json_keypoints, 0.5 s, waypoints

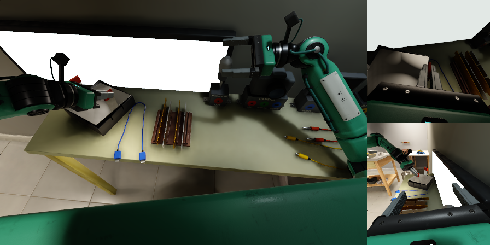R 546 -174 244, 24 96 -15, 96 -22 15, 110. L 547 206 127, 59 -49 -64, -58 -81 8, 7. Camera 125 -7 545, 56 -6 -83, -10 -99 0
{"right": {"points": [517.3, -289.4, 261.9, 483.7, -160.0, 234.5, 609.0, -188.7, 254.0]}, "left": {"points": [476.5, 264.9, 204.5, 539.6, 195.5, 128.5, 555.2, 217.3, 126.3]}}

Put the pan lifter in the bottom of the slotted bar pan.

{"right": {"points": [517.1, -289.9, 261.9, 483.5, -160.5, 234.6, 608.8, -189.2, 254.1]}, "left": {"points": [476.0, 266.0, 182.7, 540.4, 198.4, 106.8, 552.2, 214.4, 105.2]}}
